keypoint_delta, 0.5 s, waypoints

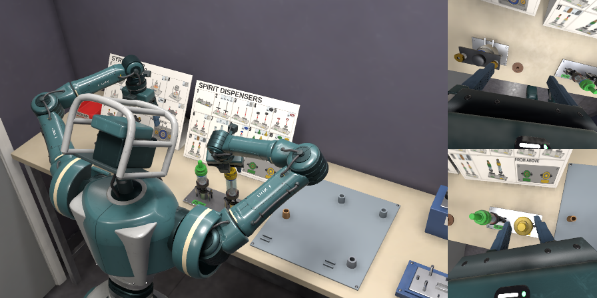R -60 1104 1284, 10 87 48, 98 -1 -18, 48. L -361 1054 1522, 0 100 0, 85 0 -53, 110. Base. Camera 2175, -5 62 78, 100 7 0

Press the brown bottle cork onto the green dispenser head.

R497481475500499501500499501 L501500500499500499499500499 B500500500
